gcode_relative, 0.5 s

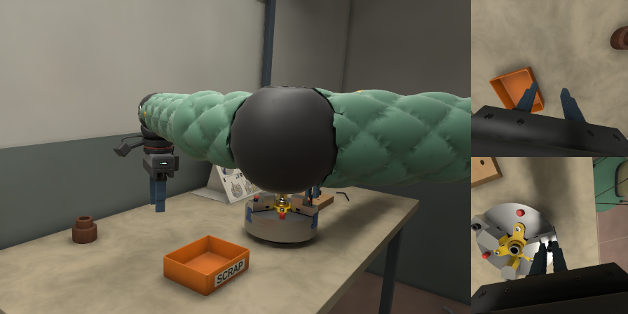R 628 91 144, 0 0 -100, -100 5 0, 12. L 850 450 151, 1 0 -100, 87 -50 0, 46. Base. Camera 208 1048 451, 57 -80 -21, -81 -59 5

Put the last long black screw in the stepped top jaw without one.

T1 G91 G1 X-0.5 Y-0.4 Z-17.4 A0.0 B0.0 C0.0 S0.3
